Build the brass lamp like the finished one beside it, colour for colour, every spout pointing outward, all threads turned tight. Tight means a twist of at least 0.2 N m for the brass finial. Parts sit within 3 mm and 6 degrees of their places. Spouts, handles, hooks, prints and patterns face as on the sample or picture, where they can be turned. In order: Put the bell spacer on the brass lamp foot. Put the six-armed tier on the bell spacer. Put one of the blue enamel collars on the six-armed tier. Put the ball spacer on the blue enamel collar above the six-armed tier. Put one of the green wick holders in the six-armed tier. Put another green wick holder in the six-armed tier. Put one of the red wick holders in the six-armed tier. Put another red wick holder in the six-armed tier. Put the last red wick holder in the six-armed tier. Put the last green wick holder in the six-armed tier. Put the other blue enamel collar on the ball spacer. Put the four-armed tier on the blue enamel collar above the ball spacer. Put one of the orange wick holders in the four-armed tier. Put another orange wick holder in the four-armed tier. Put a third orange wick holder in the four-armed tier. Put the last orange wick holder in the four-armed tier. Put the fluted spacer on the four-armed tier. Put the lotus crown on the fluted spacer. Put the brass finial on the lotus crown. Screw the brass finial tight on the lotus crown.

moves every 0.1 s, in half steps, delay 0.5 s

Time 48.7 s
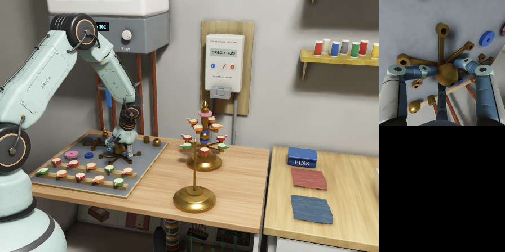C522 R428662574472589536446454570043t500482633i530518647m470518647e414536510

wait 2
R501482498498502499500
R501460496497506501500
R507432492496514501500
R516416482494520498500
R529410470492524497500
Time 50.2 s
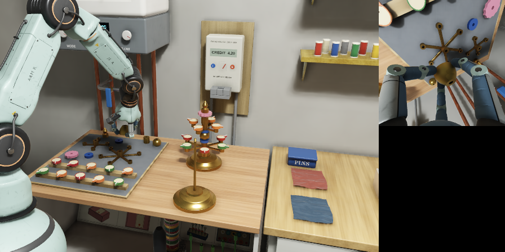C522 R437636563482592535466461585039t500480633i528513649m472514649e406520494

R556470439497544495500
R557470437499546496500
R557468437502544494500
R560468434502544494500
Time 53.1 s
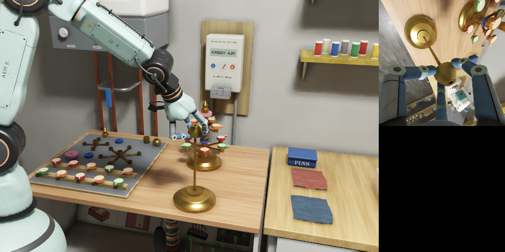C522 R499611497537588529570453554039t500480633i528513649m472514649e403509468

R500520500
R500544500
R500566500
R500580500
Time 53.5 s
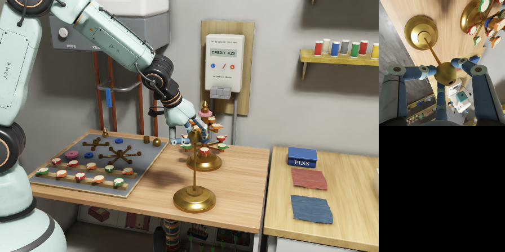C522 R499614497538588529570452554039t500480633i528513649m472514649e405510468

R498590499
R498592499
R498592499
R498590499
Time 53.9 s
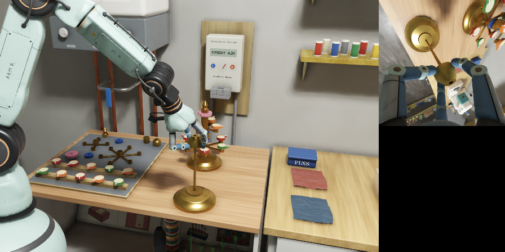C522 R499620497538588529570452554039t500480633i528513649m472514649e407511469

R498578499
R500564500
R498548499
R498532499
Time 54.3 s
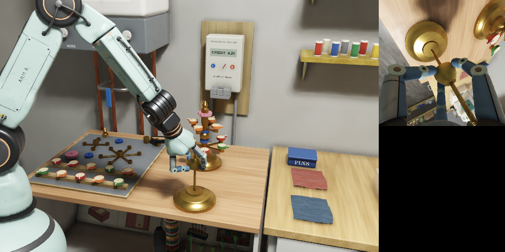C522 R499640497538588529570452554039t500480633i528513649m472514649e419516472

R497514501
R499502502
hold
hold
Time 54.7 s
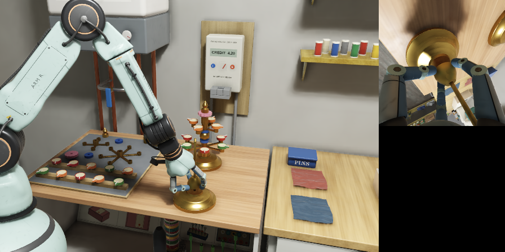C522 R499656497538588529570452554039t500480633i528514649m472514649e431525476

Rt500501500i511506500m489506500
Rt500501500
Rt500501500i512507500m488507500
Rt500500499i509505500m491505500
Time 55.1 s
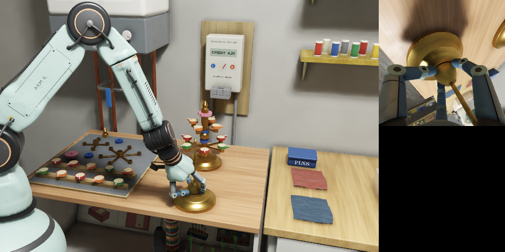C522 R499659497538588529569452554039t500481633i528514649m472514649e434528477

R502502501t500500499i502501500m498501500
Ri499499500m501499500
hold
Rt500500501i498499500m502499500
hold
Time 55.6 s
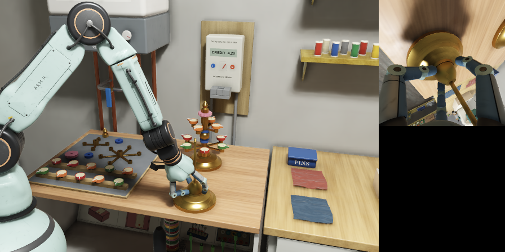C522 R499659497538588529569452554053t500481633i537519649m463520649e434528477

hold
R483486488
R464468475
R442452464499494502500i500501499m500501499
R430448462499490502500
R451466475i501502498m499502498
